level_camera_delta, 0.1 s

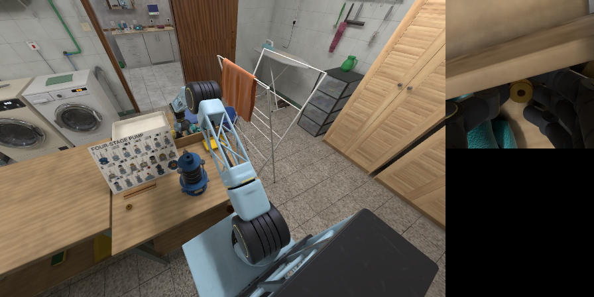R -297 808 858, 0 100 0, -99 0 -12, 24, tips 0 -23 175, 30 16 176, 0 24 178, -30 16 176. Base. Camera 1631, 0 73 68, 100 0 0

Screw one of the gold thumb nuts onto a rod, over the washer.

R500503500500500500485t500508497i500500500m500493499r500500500 B500500500
